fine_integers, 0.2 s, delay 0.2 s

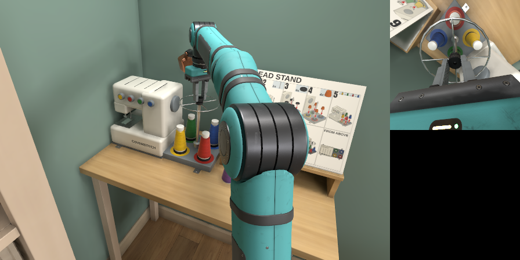R 475 -675 262, 0 0 -100, 54 84 0, 26. Base. Camera 164 133 632, 32 -80 -51, -92 -39 4
47533,-67508,26155,-8790,-30127,-41,2590,0,0,0

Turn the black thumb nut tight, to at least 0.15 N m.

47546,-67575,26084,-22469,-21910,-53,0,18,3,-2
